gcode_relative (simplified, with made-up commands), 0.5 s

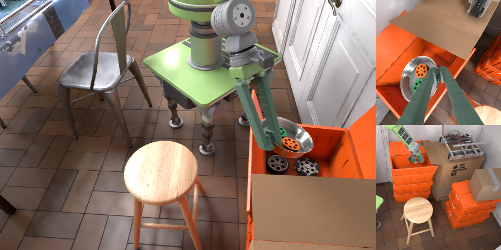R 444 684 774, 1 51 -86, 99 -11 -5, 4. Camera 876 911 1318, -41 -55 -72, -77 64 -5

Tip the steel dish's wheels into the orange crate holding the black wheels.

G91 G1 X-48.9 Y56.1 Z-65.5 A-4.9 B-16.9 C9.3 S0.0
